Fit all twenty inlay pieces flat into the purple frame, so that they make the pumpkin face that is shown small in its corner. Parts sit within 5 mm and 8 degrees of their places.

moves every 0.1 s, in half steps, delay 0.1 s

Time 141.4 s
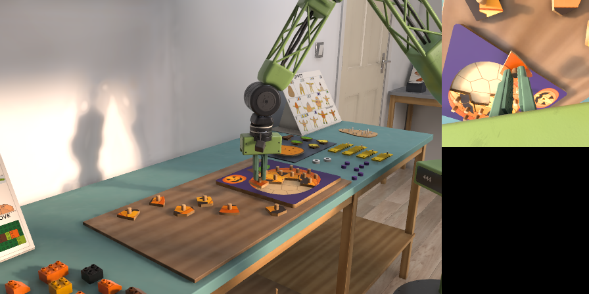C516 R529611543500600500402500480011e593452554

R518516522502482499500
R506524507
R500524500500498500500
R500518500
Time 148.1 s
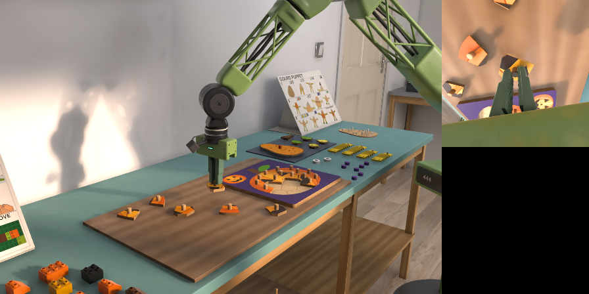C516 R497611536499600500419499559011e578468550

R581500543500462500500
R581498543499462498500
R581500543501462498500
R583500542502462499500
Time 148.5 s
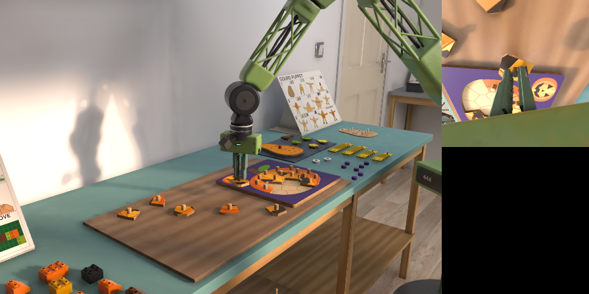C516 R515611546500600500406500533011e586458555

R581500543500462500500
R581498543499462498500
R581498543499462498500
R581500543500462500500
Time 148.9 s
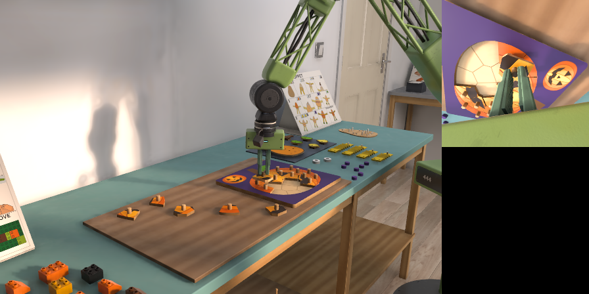C516 R534611555499600500400499504011e594451561

R581500543502462499500
R577500540502464499500
R562502531500470500500
R546506525499478498500
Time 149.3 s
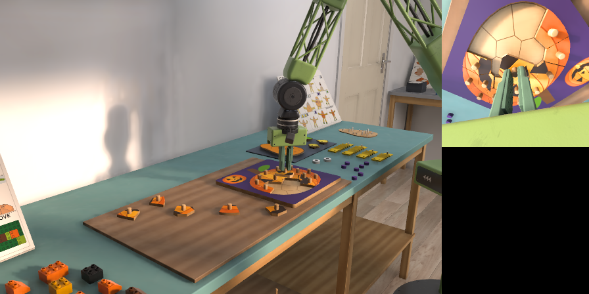C516 R551611564499600500403499476011e602445566

R524516514
R507524504
R500526500502498499500
R502518499
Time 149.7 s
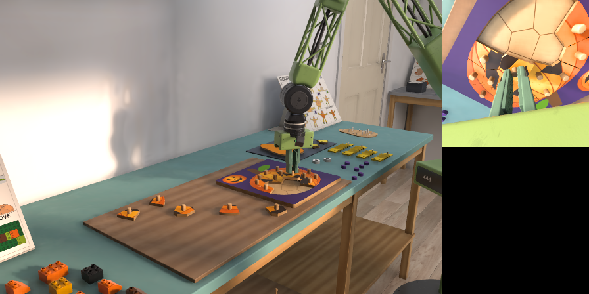C516 R555615566500600500405500469011e601445568

R500510500500500500500
R500504500
hold
hold
hold
